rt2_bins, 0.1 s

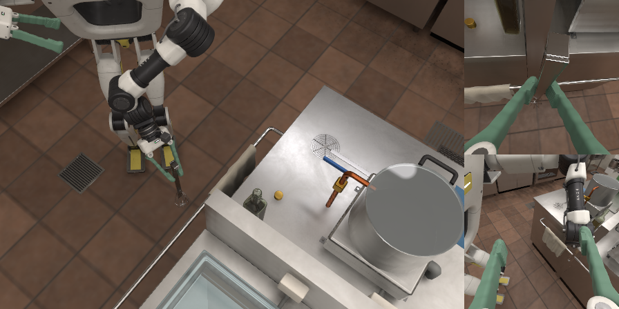R 357 -100 1422, -2 88 -48, 93 19 30, 124. L 654 177 1050, 58 36 -73, 52 -85 0, 17. Camera 1295 249 2390, -46 8 -88, 13 99 2

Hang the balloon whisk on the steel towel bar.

0 128 128 128 128 128 128 0 133 120 114 127 127 137 255
